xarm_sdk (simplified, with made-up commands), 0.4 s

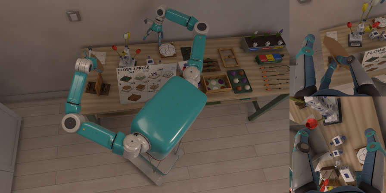R 463 -449 261, -2 34 -94, -39 -87 -31, 126, tips 0 -82 117, 83 0 117, 0 83 117, -83 0 117. L 564 34 379, 42 -53 -74, -32 -85 43, 0, tips 0 4 122, 76 0 122, 0 -6 122, -76 0 122. Base. Camera -118 429 1390, 26 -37 -89, -77 -64 4
right.set_servo_cartesian([462.9, -449.5, 261.2, -161.9, 8.5, -21.3])
right.set_gripper_position(850)
right.move_thumb(0.0, -82.5, 116.8)
right.move_index(82.6, 0.0, 117.3)
right.move_middle(0.0, 82.7, 117.3)
right.move_ring(-83.0, 0.0, 117.0)
left.set_servo_cartesian([563.8, 34.3, 379.3, 149.9, -31.7, -3.9])
left.set_gripper_position(0)
left.move_thumb(0.0, 3.6, 121.6)
left.move_index(75.6, 0.0, 122.0)
left.move_middle(0.0, -5.7, 122.2)
left.move_ring(-75.7, 0.0, 121.9)
base.move(0.0, 0.0, 0.0)

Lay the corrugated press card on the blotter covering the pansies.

right.set_servo_cartesian([485.6, -367.9, 348.2, -150.0, 8.2, -11.6])
right.move_thumb(0.0, -82.4, 116.9)
right.move_index(83.0, 0.0, 116.7)
right.move_middle(0.0, 82.4, 116.6)
right.move_ring(-83.1, 0.0, 116.9)
left.set_servo_cartesian([503.8, -22.2, 445.7, 135.7, -22.3, 18.5])
left.move_thumb(0.0, -22.7, 96.9)
left.move_index(75.5, 0.0, 122.1)
left.move_middle(0.0, 32.2, 82.3)
left.move_ring(-75.6, 0.0, 122.0)
base.move(-0.1, 0.0, 0.0)
